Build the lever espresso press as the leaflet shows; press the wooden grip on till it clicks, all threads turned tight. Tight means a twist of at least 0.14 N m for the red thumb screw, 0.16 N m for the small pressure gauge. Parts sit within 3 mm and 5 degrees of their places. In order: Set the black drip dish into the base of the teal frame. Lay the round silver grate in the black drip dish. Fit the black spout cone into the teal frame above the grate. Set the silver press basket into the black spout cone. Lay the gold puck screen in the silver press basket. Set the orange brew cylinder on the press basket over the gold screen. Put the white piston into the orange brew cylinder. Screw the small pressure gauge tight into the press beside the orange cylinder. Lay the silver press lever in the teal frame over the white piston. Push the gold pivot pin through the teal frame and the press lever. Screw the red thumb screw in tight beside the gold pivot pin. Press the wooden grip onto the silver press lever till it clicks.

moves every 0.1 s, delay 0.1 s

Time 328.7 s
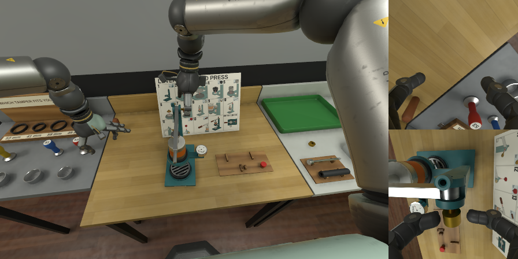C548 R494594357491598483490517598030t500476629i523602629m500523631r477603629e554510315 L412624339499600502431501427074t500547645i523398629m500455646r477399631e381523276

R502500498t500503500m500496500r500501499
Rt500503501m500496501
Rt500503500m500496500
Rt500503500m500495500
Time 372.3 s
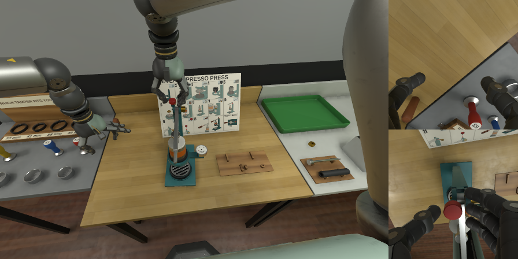C548 R483580356500600501599500515032t500474645i523524646m500524646r477524646e539493299 L412624339499600502431501427074t500547645i523398629m500455646r477399631e381523276

R501499498500449500500e497501500
R501499498500460500500t500503500i500497500m500497500r500497500
R502499499500481500500t500505500i500495500m500495500r500496500
Rr500496500
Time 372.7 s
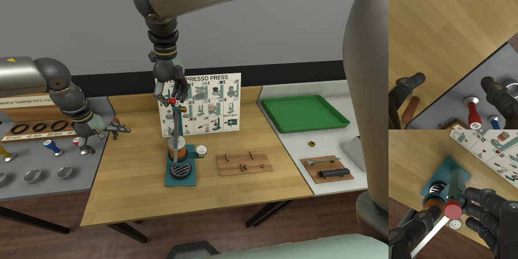C548 R483580356500600501566499575031t500474645i523523646m500524646r477523646e539492298 L412624339499600502431501427074t500547645i523398629m500455646r477399631e381523276

Rt500505500i500495500m500495500r500496500
R501499499t500505500i500495500m500495500r500496500
Rt500499500r500496500
Rt500503499i500499500m500499500r500499500
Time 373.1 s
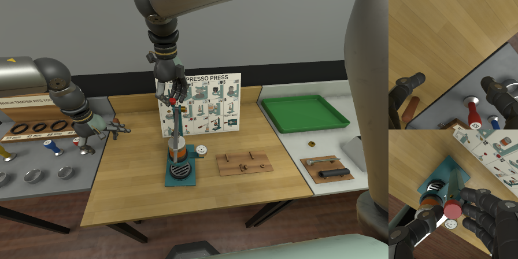C548 R483580356500600501563499578022t500479645i523517646m500519647r477518646e539492298 L412624339499600502431501427074t500547645i523398629m500455646r477399631e381523276

R502499499500512500500t500509497i500498499m500496498r500498499
R501500499500532500500t500516494i500495498m500493497r500495498
R501499500500546501500t500516494m500492497
R502499500500550500500t500515494i500495498m500490497r500495498
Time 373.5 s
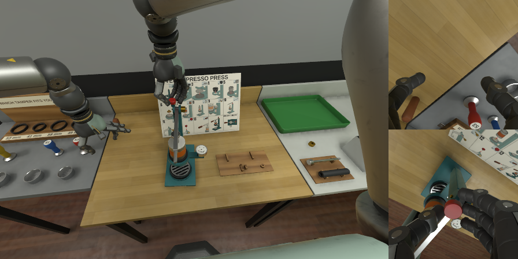C548 R483580356500600501578499562020t500481645i523514646m500519646r477515645e539493299 L412624339499600502431501427074t500547645i523398629m500455646r477399631e381523276

R503499500501551500500i500496499m500488497r500496499
R503499500501552500500
R503499500500552500500t500513495m500487496
R503499500500552500500
